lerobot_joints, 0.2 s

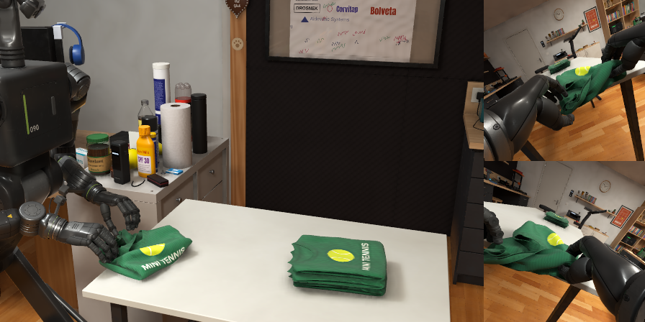R joints -12 41 -46 128 -44 -45 86, 326 -112 829, 48 29 -83, 87 0 50, 4, tips 17 42 122, 20 62 126, 4 61 126, -13 54 122, -28 55 109. L joints -29 19 -39 125 -56 -33 71, 279 34 825, 50 -32 -80, -85 1 -53, 40, tips 15 -19 124, 21 -74 125, 4 -74 125, -13 -75 121, -28 -77 109. Torso joints 336. Base. Camera 1073 -1231 1531, -30 90 -32, 95 32 0
{"right_j1.pos": -11.6, "right_j2.pos": 41.4, "right_j3.pos": -45.7, "right_j4.pos": 127.8, "right_j5.pos": -43.8, "right_j6.pos": -45.0, "right_j7.pos": 86.0, "right_grip.pos": 4, "right_thumb_x.pos": 17.1, "right_thumb_y.pos": 42.1, "right_thumb_z.pos": 122.0, "right_index_x.pos": 20.0, "right_index_y.pos": 61.6, "right_index_z.pos": 125.7, "right_middle_x.pos": 4.5, "right_middle_y.pos": 60.6, "right_middle_z.pos": 125.9, "right_ring_x.pos": -12.6, "right_ring_y.pos": 53.9, "right_ring_z.pos": 121.9, "right_little_x.pos": -27.7, "right_little_y.pos": 55.2, "right_little_z.pos": 109.2, "left_j1.pos": -28.6, "left_j2.pos": 18.8, "left_j3.pos": -38.8, "left_j4.pos": 125.4, "left_j5.pos": -55.7, "left_j6.pos": -32.6, "left_j7.pos": 71.2, "left_grip.pos": 42, "left_thumb_x.pos": 14.6, "left_thumb_y.pos": -19.1, "left_thumb_z.pos": 124.3, "left_index_x.pos": 21.3, "left_index_y.pos": -74.0, "left_index_z.pos": 125.2, "left_middle_x.pos": 4.1, "left_middle_y.pos": -74.4, "left_middle_z.pos": 125.0, "left_ring_x.pos": -12.8, "left_ring_y.pos": -74.7, "left_ring_z.pos": 121.4, "left_little_x.pos": -27.7, "left_little_y.pos": -76.8, "left_little_z.pos": 109.4, "t1.pos": 335.9, "forward.pos": 0.0, "left.pos": 0.0, "turn_left.pos": 0.0}

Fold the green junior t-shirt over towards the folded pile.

{"right_j1.pos": -11.5, "right_j2.pos": 41.3, "right_j3.pos": -45.7, "right_j4.pos": 127.6, "right_j5.pos": -43.9, "right_j6.pos": -44.9, "right_j7.pos": 86.1, "right_grip.pos": 0, "right_thumb_x.pos": 18.7, "right_thumb_y.pos": 64.8, "right_thumb_z.pos": 111.1, "right_index_x.pos": 19.8, "right_index_y.pos": 43.1, "right_index_z.pos": 118.4, "right_middle_x.pos": 4.4, "right_middle_y.pos": 50.9, "right_middle_z.pos": 121.2, "right_ring_x.pos": -12.6, "right_ring_y.pos": 53.6, "right_ring_z.pos": 121.8, "right_little_x.pos": -27.6, "right_little_y.pos": 55.2, "right_little_z.pos": 109.2, "left_j1.pos": -29.5, "left_j2.pos": 20.3, "left_j3.pos": -38.5, "left_j4.pos": 128.4, "left_j5.pos": -51.9, "left_j6.pos": -33.2, "left_j7.pos": 68.8, "left_grip.pos": 42, "left_thumb_x.pos": 14.8, "left_thumb_y.pos": -18.8, "left_thumb_z.pos": 124.3, "left_index_x.pos": 21.3, "left_index_y.pos": -74.1, "left_index_z.pos": 125.1, "left_middle_x.pos": 4.1, "left_middle_y.pos": -74.2, "left_middle_z.pos": 125.0, "left_ring_x.pos": -12.8, "left_ring_y.pos": -74.8, "left_ring_z.pos": 121.3, "left_little_x.pos": -27.6, "left_little_y.pos": -76.5, "left_little_z.pos": 109.4, "t1.pos": 335.9, "forward.pos": 0.0, "left.pos": 0.0, "turn_left.pos": 0.0}
